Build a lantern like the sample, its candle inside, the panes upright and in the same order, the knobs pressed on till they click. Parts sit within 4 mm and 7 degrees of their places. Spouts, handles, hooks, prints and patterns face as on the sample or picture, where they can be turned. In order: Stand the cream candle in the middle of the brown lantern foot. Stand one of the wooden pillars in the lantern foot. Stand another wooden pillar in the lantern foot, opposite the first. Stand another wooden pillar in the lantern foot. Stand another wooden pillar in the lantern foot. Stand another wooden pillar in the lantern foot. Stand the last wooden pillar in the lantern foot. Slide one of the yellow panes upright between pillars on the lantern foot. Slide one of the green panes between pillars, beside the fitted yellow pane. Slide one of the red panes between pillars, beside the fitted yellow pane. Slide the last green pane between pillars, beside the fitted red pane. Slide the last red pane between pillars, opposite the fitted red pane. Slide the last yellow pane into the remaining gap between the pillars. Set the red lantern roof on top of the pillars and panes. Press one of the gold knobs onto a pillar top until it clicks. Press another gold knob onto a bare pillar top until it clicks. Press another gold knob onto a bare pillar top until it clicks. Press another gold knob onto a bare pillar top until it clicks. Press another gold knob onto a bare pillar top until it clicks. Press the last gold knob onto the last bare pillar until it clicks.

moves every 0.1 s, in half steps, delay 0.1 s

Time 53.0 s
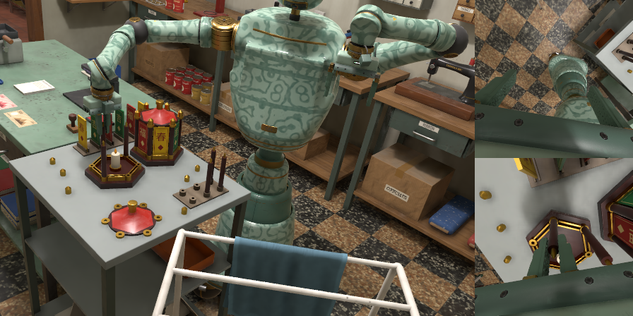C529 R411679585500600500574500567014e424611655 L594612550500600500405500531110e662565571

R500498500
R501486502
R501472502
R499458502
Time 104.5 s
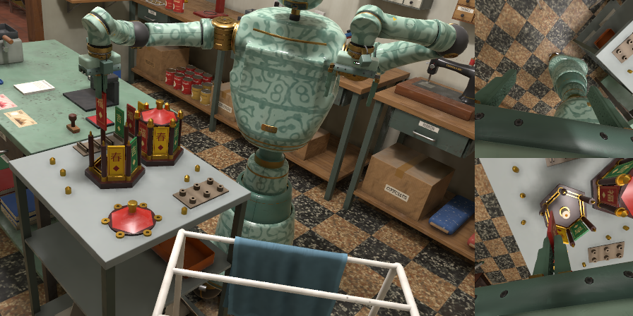C529 R414642567501600501570499571004e427609636 L594612550500600500405500531110e662565571

R505602483
R504600495
R502590501
R499570502
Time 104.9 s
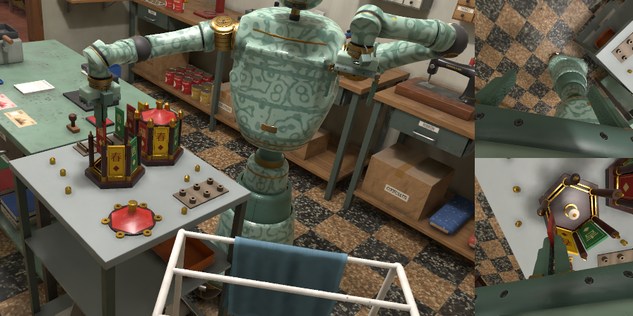C529 R415664563500600500571500571004e429620632 L594612550500600500405500531110e662565571

R499550502
R501526502
hold
hold
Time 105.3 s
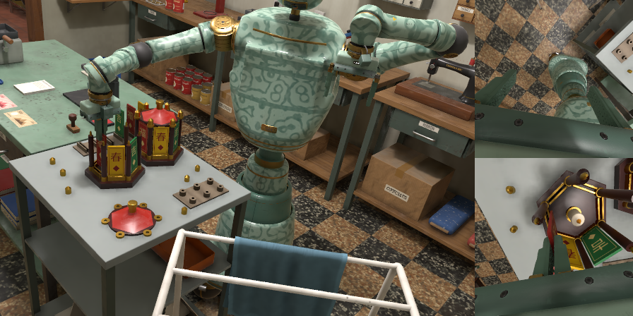C529 R415673563500600500571500571004e430625633 L594612550500600501405500531110e662565571

R500498500
hold
R497500497
R495500496500502500500
R495500495
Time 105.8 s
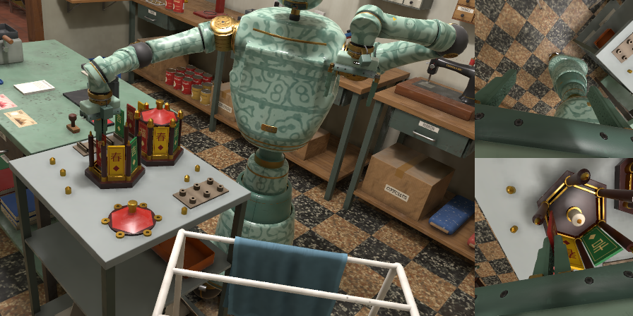C529 R414673563500600500571500571004e431625633 L594612550500600501405500531110e662565571

R493500494
R493500494
R495502495
R497504495
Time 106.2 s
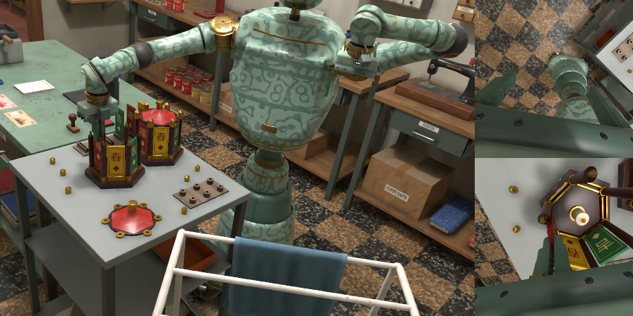C529 R413673561500600500571500570004e431625631 L594612550500600500405500531110e662565571

R497504497
R498506499
R499510502
R499510502
